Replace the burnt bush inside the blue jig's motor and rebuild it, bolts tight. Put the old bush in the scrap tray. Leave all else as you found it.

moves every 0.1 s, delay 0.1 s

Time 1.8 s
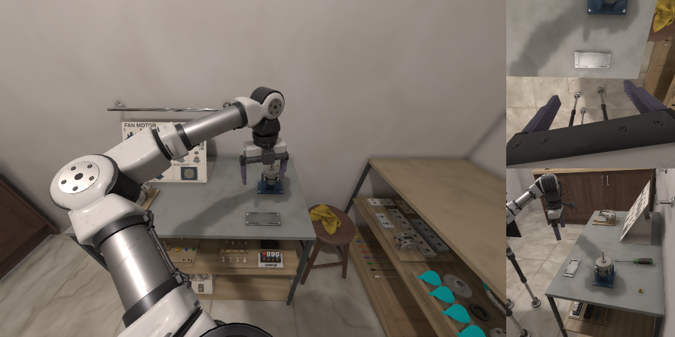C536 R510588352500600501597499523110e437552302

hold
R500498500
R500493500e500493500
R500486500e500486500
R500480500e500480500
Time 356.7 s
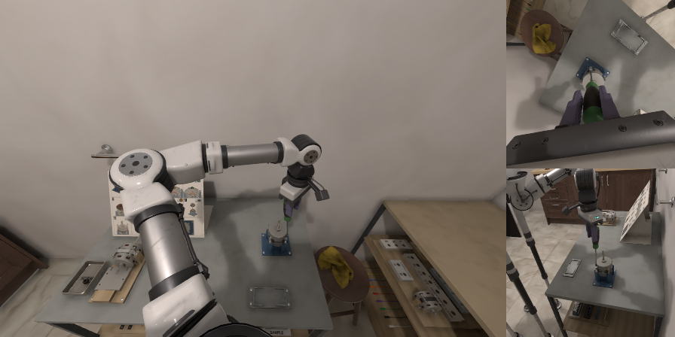C536 R535615343501600501437501422029e448555314

R500503500500442500500
R500505500500463501500
R500505500500486500500
hold
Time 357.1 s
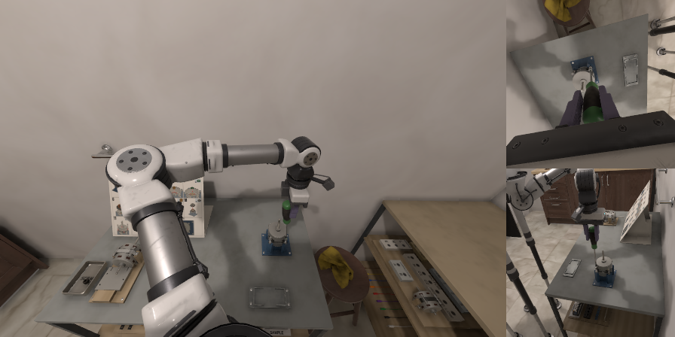C536 R535616343500600501498501400029e449553313

R500502500500500500500
hold
hold
R500502500500525500500
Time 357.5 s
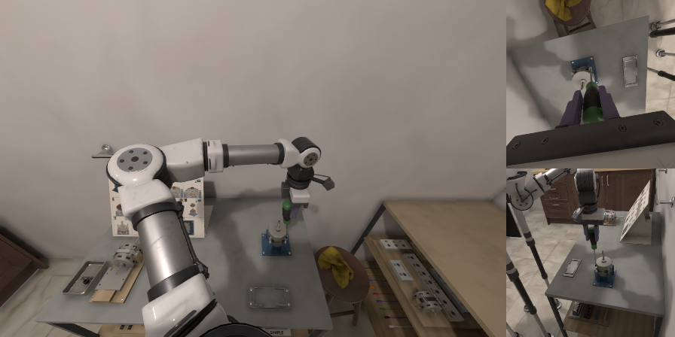C536 R535616343500600501499501400029e449553313

R500502500500550500500e496520506
R500501500500562500500
R500501500500563499500
R499501500500563499500
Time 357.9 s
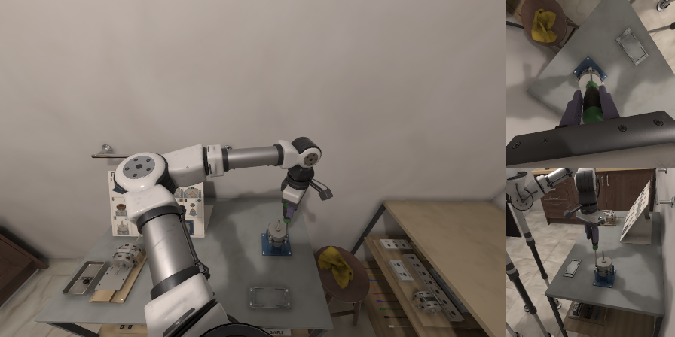C536 R535617343500600501437500423029e448558315

R499501500500563499500
R500501501500563500500
R500501501500562500500
R500501500500562500500e498520504
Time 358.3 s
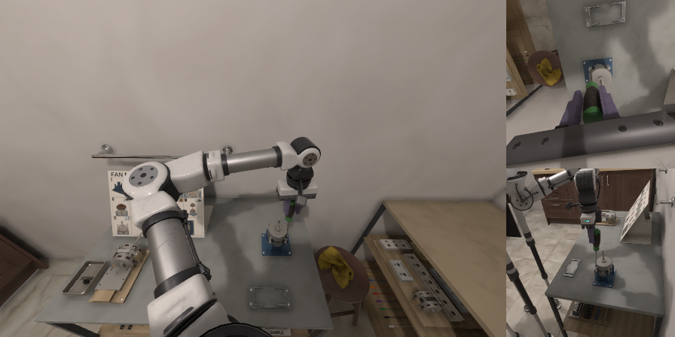C536 R535617343500600501400500502029e447565317

R499501500500562499500
R500501501500563500500
R500501501500563500500
R500501501500562500500e501498500
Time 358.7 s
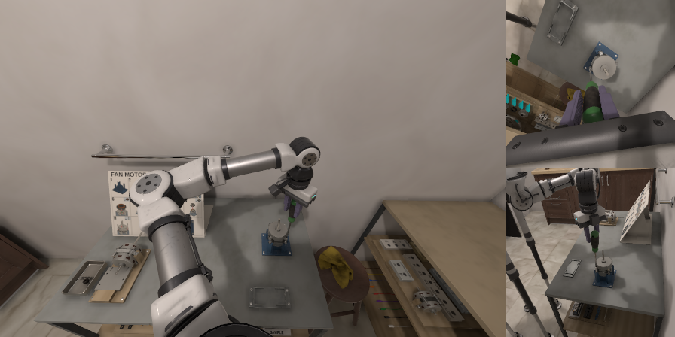C536 R535617343500600501439500580029e448572318

R500501501500561500500
R500501501500562500500
R500501501500562500500e501503501
R500501501500562500500e500494499
